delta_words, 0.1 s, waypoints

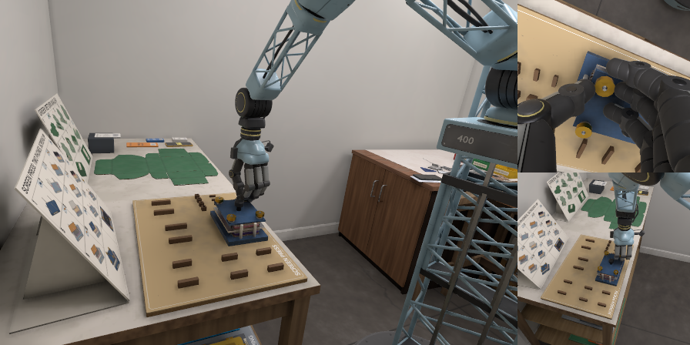R -7 379 901, -1 100 0, 68 1 -74, 22, tips 0 -23 176, 30 11 175, 0 23 179, -30 11 175. Camera 472, 3 32 95, 100 -9 0

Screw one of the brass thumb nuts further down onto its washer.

R right 1 up 8 ccw 12 open 1t500500500i500502500m500500500r500502500
